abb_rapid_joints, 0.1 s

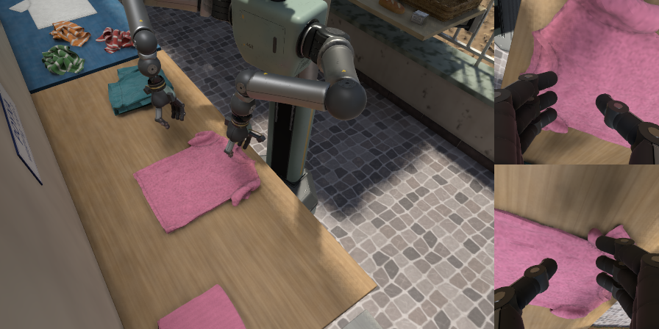R joints 108 47 -110 117 -68 13 -28, 468 -169 984, -2 21 -98, -99 -15 -1, 42, tips 0 -31 145, 23 29 147, 0 29 147, -23 29 147. L joints 105 41 -105 128 -69 6 6, 415 115 984, 0 -18 -98, 99 16 -2, 41, tips 0 30 145, 23 -29 147, 0 -29 147, -23 -29 147. Torso joints 757. Base. Camera 1013 699 1898, -48 -42 -77, -66 75 -1
T_ROB_R: MoveAbsJ [107.6,47.1,-109.8,117.2,-67.5,12.8,-28.0], vmax, fine, tool0;
T_ROB_R: g_MoveTo 41.5;
T_ROB_R: Set_thumb [0.0,-30.6,145.4];
T_ROB_R: Set_index [23.0,28.7,146.9];
T_ROB_R: Set_middle [0.0,28.6,146.8];
T_ROB_R: Set_ring [-23.0,28.9,146.7];
T_ROB_L: MoveAbsJ [105.3,41.2,-104.7,128.0,-69.2,6.4,6.0], vmax, fine, tool0;
T_ROB_L: g_MoveTo 41.3;
T_ROB_L: Set_thumb [0.0,30.2,145.2];
T_ROB_L: Set_index [23.0,-28.7,146.6];
T_ROB_L: Set_middle [0.0,-28.8,146.6];
T_ROB_L: Set_ring [-23.0,-28.8,146.8];
Set_torso [757.3];
Set_base [0.0,0.0,0.0];

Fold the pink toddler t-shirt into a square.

T_ROB_R: MoveAbsJ [107.3,42.9,-110.2,111.7,-68.0,13.9,-34.6], vmax, fine, tool0;
T_ROB_R: g_MoveTo 42.1;
T_ROB_R: Set_thumb [0.0,-31.1,145.3];
T_ROB_R: Set_index [23.0,28.4,146.8];
T_ROB_R: Set_middle [0.0,28.4,146.7];
T_ROB_R: Set_ring [-23.0,28.6,146.6];
T_ROB_L: MoveAbsJ [104.7,38.0,-104.0,128.7,-70.0,4.9,14.9], vmax, fine, tool0;
T_ROB_L: g_MoveTo 41.9;
T_ROB_L: Set_thumb [0.0,30.1,145.2];
T_ROB_L: Set_index [23.0,-28.5,146.5];
T_ROB_L: Set_middle [0.0,-28.6,146.5];
T_ROB_L: Set_ring [-23.0,-28.4,146.7];
